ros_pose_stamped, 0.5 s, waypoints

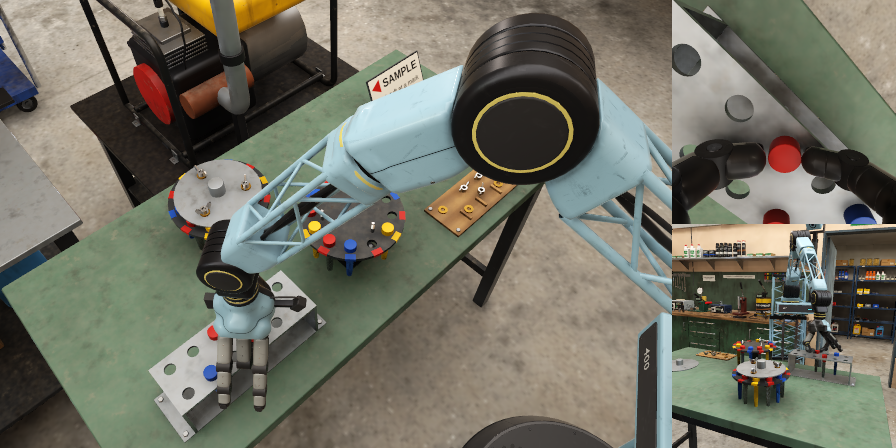R 786 47 119, 0 0 -100, -27 96 0, 26, tips 0 -26 158, 30 124 157, 0 24 160, -30 125 157. Base. Camera 499 382 1036, 21 -56 -80, -94 -35 0
pose: {position: {x: 0.7859, y: 0.0472, z: 0.1190}, orientation: {x: 0.138, y: -0.990, z: 0.000, w: 0.001}}
gripper: {position: 0.0265}
thumb: {thumb_x: 0.0000, thumb_y: -0.0260, thumb_z: 0.1576}
index: {index_x: 0.0303, index_y: 0.1245, index_z: 0.1571}
middle: {middle_x: 0.0000, middle_y: 0.0238, middle_z: 0.1598}
ring: {ring_x: -0.0303, ring_y: 0.1245, ring_z: 0.1568}
base: {forward: 0.0000, left: 0.0000, turn_left: 0.000}

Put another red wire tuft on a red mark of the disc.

pose: {position: {x: 0.7851, y: 0.0477, z: 0.1171}, orientation: {x: 0.139, y: -0.990, z: 0.000, w: 0.000}}
gripper: {position: 0.0062}
thumb: {thumb_x: 0.0000, thumb_y: -0.0179, thumb_z: 0.1544}
index: {index_x: 0.0303, index_y: 0.1145, index_z: 0.1653}
middle: {middle_x: 0.0000, middle_y: 0.0110, middle_z: 0.1543}
ring: {ring_x: -0.0303, ring_y: 0.1139, ring_z: 0.1651}
